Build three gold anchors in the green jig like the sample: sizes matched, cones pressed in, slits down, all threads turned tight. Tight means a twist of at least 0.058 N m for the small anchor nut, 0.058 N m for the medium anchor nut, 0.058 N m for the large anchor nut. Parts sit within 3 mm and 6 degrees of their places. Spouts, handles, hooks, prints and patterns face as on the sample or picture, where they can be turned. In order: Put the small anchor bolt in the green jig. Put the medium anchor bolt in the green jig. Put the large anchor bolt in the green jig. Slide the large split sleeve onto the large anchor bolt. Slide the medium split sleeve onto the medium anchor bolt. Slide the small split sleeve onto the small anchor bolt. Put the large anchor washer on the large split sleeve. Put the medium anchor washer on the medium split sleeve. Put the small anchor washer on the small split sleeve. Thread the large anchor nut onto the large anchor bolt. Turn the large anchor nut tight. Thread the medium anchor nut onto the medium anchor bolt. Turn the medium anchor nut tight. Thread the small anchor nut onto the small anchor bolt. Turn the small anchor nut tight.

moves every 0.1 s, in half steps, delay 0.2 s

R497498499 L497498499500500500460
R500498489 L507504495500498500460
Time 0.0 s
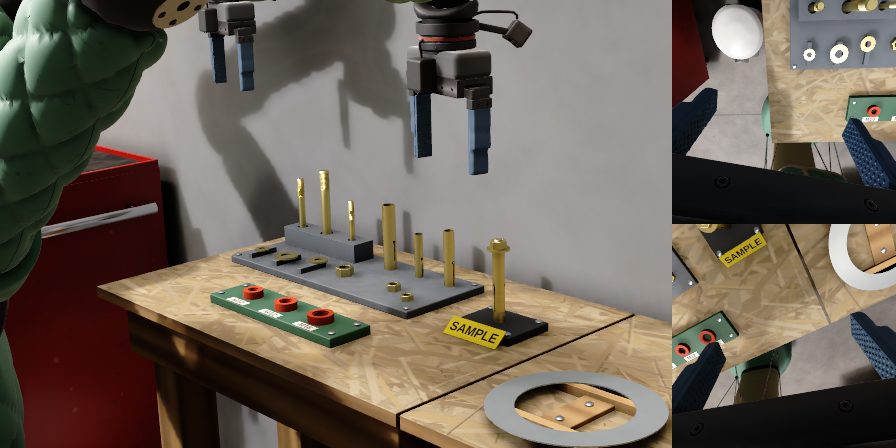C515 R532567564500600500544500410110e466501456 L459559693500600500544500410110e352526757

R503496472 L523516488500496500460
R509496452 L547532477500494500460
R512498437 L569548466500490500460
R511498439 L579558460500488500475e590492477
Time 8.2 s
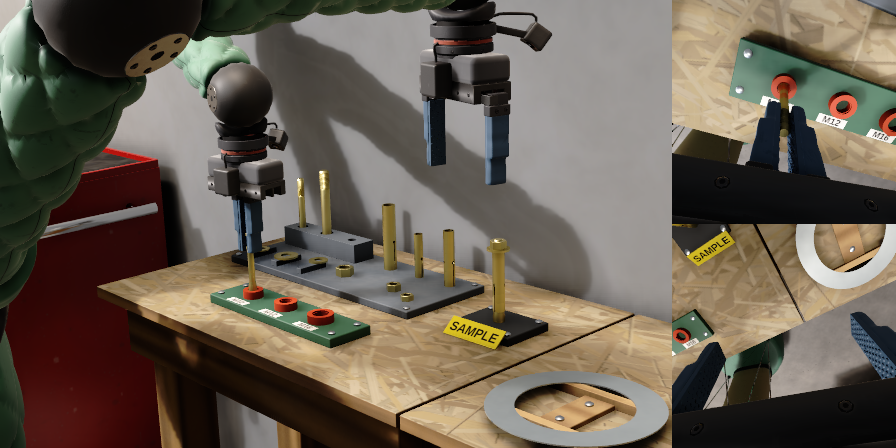C515 R535567550500600500544500410110e462508446 L467609628500600500572500431008e405516731

L496514501499500498500
L498514501
hold
hold
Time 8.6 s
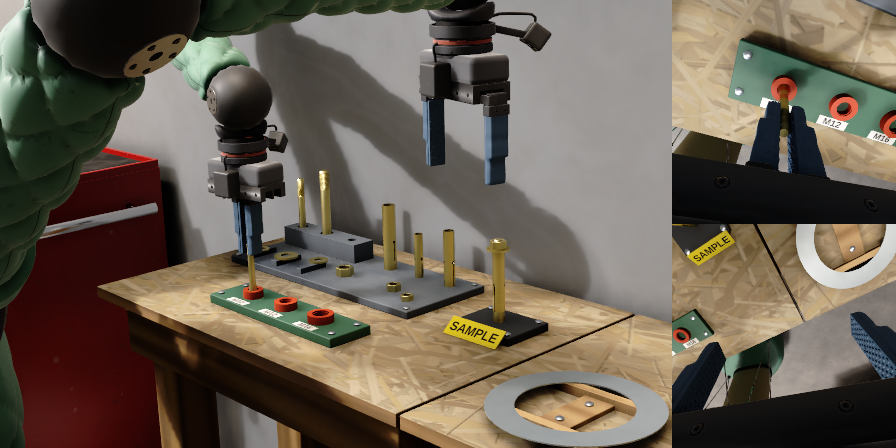C515 R535567550500600500544500410110e462508446 L467610628500600500572500431008e404515731

L497510499
L497504499
L497502499
L497498499500500500514
hold
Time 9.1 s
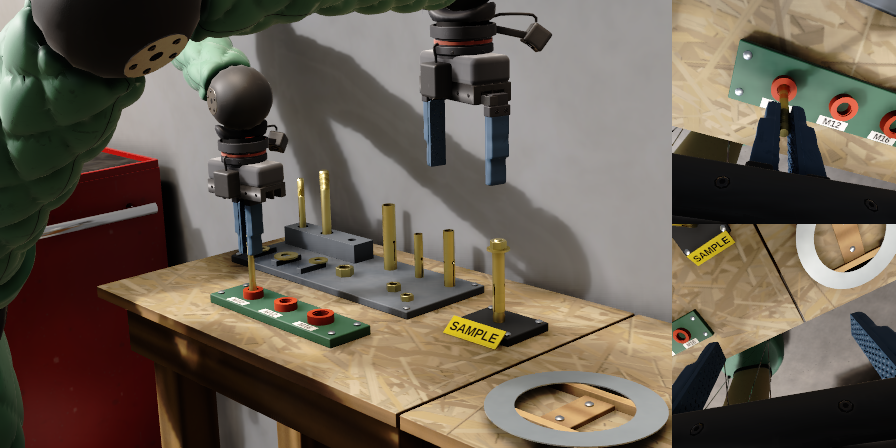C515 R535567550500600500544500410110e462508446 L467610628500600500572500431008e404516730

hold
hold
hold
hold
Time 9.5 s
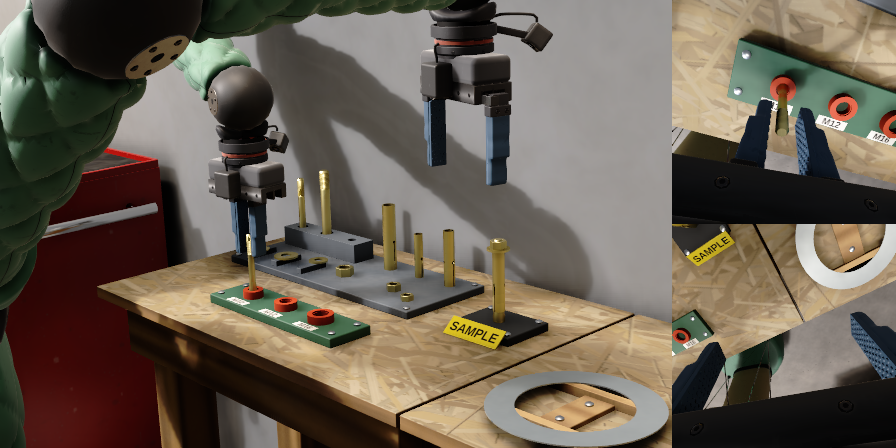C515 R535567550500600500544500410110e462508446 L468610628500600500572500431022e405515730

L496476501
L496452501
L497422503e477478500
L498402507499502498506e470474498
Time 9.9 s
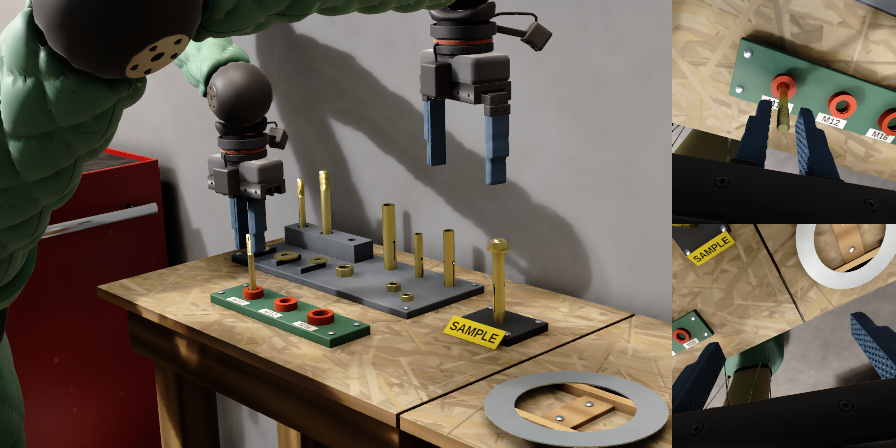C515 R535567550500600500544500410110e462508446 L467605628500600500572500431022e403514731

L502394523e462480507
L507402544500504500500e460494518
L515430573e461512533
L520460593500504500500e462528543
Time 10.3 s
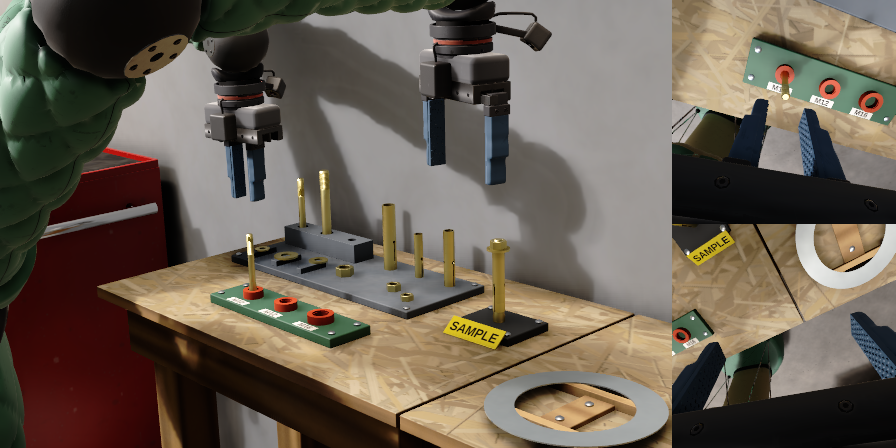C515 R535567550500600500544500410110e462508446 L468585633501600500571500430028e393509733

L522488605500504500500e465538546
L521504609500504500500e469544545
L523512609e473546543
L523514609500504500500e474546541
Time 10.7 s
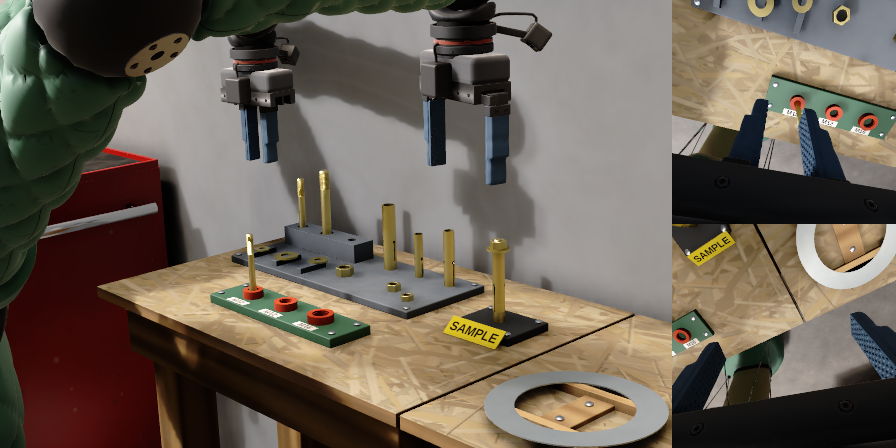C515 R535567550500600500544500410110e462508446 L473581653500600500569500428028e384516742

L522514605
L520514607502504499500
L521514609
L520514605502504499500e481536526
